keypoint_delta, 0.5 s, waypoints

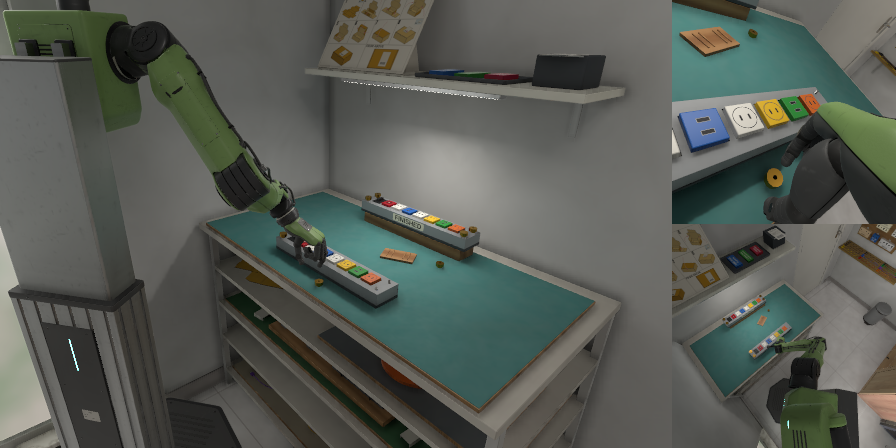R -64 583 1075, -2 100 2, 97 2 -24, 23, tips 15 20 124, 15 73 125, 6 43 74, -10 40 66. Base. Camera 1483, 1 40 92, 100 -1 0

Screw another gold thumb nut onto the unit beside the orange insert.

R519530487508502507508499482t500500500i500500500m500500500r500500500 B500500500
